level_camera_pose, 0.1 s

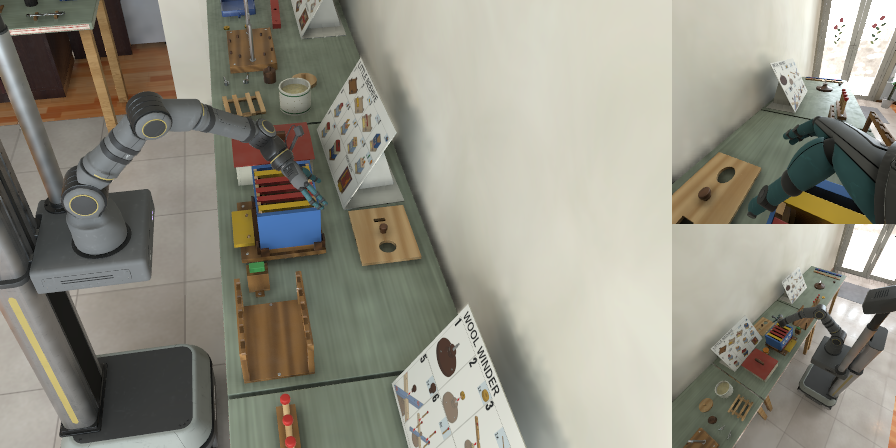R -44 1141 1329, 68 73 11, 16 0 -99, 81, tips 13 -10 103, 18 87 105, 3 89 105. Base. Camera 1350, 0 69 73, 100 0 0
R489785582568573511516500401081t500500500i500500500m500500500 B500500500

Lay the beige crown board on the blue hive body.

Ri500502500 B551492500
